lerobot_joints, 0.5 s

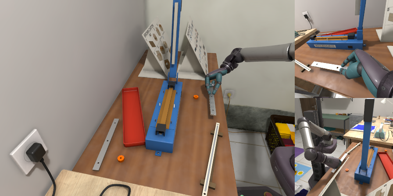R joints 110 53 50 77 18 74 -45, 297 -409 56, 18 71 -69, 96 -26 -2, 0, tips 15 38 124, 16 58 126, 7 44 65, -10 40 58, -21 38 56. Torso joints 515. Base. Camera 607 360 596, 1 -81 -59, -100 1 -4
{"j1.pos": 109.8, "j2.pos": 53.3, "j3.pos": 50.3, "j4.pos": 77.3, "j5.pos": 17.6, "j6.pos": 74.3, "j7.pos": -44.6, "grip.pos": 0, "thumb_x.pos": 15.1, "thumb_y.pos": 37.9, "thumb_z.pos": 124.1, "index_x.pos": 15.7, "index_y.pos": 57.6, "index_z.pos": 126.4, "middle_x.pos": 6.7, "middle_y.pos": 43.6, "middle_z.pos": 64.7, "ring_x.pos": -9.7, "ring_y.pos": 40.4, "ring_z.pos": 57.7, "little_x.pos": -20.5, "little_y.pos": 38.4, "little_z.pos": 56.3, "t1.pos": 514.8, "forward.pos": 0.0, "left.pos": 0.0, "turn_left.pos": 0.0}

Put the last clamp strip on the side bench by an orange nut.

{"j1.pos": 104.3, "j2.pos": 54.2, "j3.pos": 38.5, "j4.pos": 75.4, "j5.pos": 24.3, "j6.pos": 75.4, "j7.pos": -52.7, "grip.pos": 0, "thumb_x.pos": 16.8, "thumb_y.pos": 50.3, "thumb_z.pos": 119.7, "index_x.pos": 17.2, "index_y.pos": 46.8, "index_z.pos": 122.9, "middle_x.pos": 6.6, "middle_y.pos": 43.6, "middle_z.pos": 64.4, "ring_x.pos": -10.4, "ring_y.pos": 40.8, "ring_z.pos": 57.5, "little_x.pos": -19.9, "little_y.pos": 38.6, "little_z.pos": 56.4, "t1.pos": 514.7, "forward.pos": -0.1, "left.pos": 0.2, "turn_left.pos": 0.0}
